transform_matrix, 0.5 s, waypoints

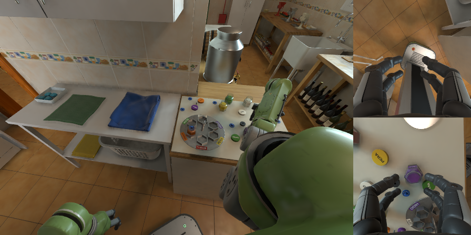R 344 -661 116, 0 0 -100, -59 81 0, 53, tips 18 -35 147, 18 34 147, -18 34 147, -18 -34 147. L 243 187 55, 0 0 -100, 36 -93 0, 40, tips 18 28 147, 18 -28 146, -18 -28 146, -18 28 147. Base. Camera 102 -38 711, 61 -30 -74, -45 -89 0
right matrix: -0.807 -0.591 -0.001 0.344 -0.591 0.807 -0.002 -0.661 0.002 -0.001 -1.000 0.116; gripper: 0.053; thumb: 0.018 -0.035 0.147; index: 0.018 0.034 0.147; middle: -0.018 0.034 0.147; ring: -0.018 -0.034 0.147
left matrix: 0.933 0.359 0.004 0.243 0.359 -0.933 0.002 0.187 0.004 0.000 -1.000 0.055; gripper: 0.040; thumb: 0.018 0.028 0.147; index: 0.018 -0.028 0.146; middle: -0.018 -0.028 0.146; ring: -0.018 0.028 0.147
base: 0.000 0.000 0.000

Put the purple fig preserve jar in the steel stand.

right matrix: -0.807 -0.591 -0.002 0.343 -0.591 0.807 -0.002 -0.659 0.003 0.000 -1.000 0.110; gripper: 0.044; thumb: 0.018 -0.030 0.147; index: 0.018 0.029 0.147; middle: -0.018 0.029 0.147; ring: -0.018 -0.029 0.147
left matrix: 0.933 0.359 0.004 0.243 0.359 -0.933 0.001 0.187 0.004 0.000 -1.000 0.055; index: 0.018 -0.028 0.147; middle: -0.018 -0.028 0.147
